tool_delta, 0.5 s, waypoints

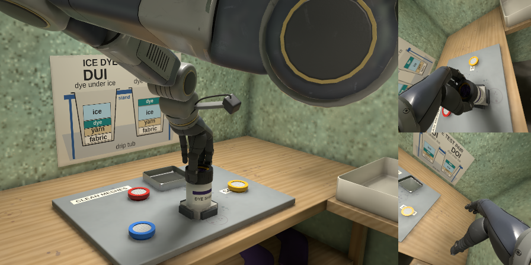R 274 85 986, 0 100 0, -64 0 77, 96, tips 15 -12 123, 21 106 124, 4 106 125, -13 107 122, -28 104 102. L 6 289 761, -1 100 0, -33 0 -94, 51, tips 15 -15 124, 21 -82 125, 4 -81 125, -12 -75 122, -28 -76 109. Base. Camera 398, 1 26 97, 100 -2 0

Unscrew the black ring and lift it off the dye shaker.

R500500500 L501499500500501425485t501484497i499512499m500508499r500500500l500500500 B500500500
